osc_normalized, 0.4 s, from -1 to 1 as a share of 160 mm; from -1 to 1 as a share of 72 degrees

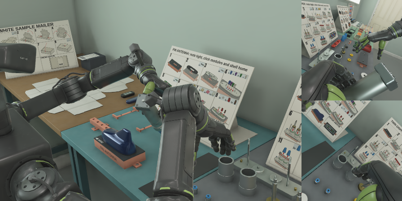R 400 -344 162, 0 1 -100, 98 18 1, 96, tips 15 -12 123, 21 106 124, 4 106 125, -13 107 122, -28 104 102. L 434 -92 193, -69 -44 -57, -54 84 0, 37, tips 14 -20 124, 22 -71 126, 3 -72 125, -12 -73 122, -27 -68 109. Base. Camera -121 -867 641, 53 75 -40, 80 -60 -6

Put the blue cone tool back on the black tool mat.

[0.000, 0.000, 0.000, 0.000, 0.000, 0.000, -1.00, 0.000, 0.000, 0.000, 0.000, 0.000, 0.000, 0.000, 0.000, 0.000, 0.000, 0.000, 0.000, 0.000, 0.000, 0.000, 0.084, -0.161, -0.176, 0.091, -0.171, -0.130, 0.55, 0.008, 0.002, -0.002, 0.000, 0.000, 0.000, 0.000, 0.000, 0.000, 0.000, 0.000, 0.000, -0.006, -0.001, -0.002, 0.000, 0.000, 0.000]
